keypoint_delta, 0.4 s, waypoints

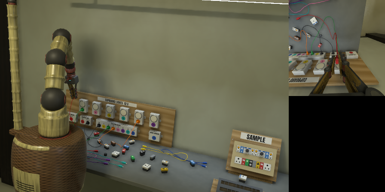R -511 633 2086, 10 97 21, -93 1 37, 11. Base. Camera 968, 2 27 96, 100 -8 0

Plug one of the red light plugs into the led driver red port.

R437638552490499506510499498 B500500500
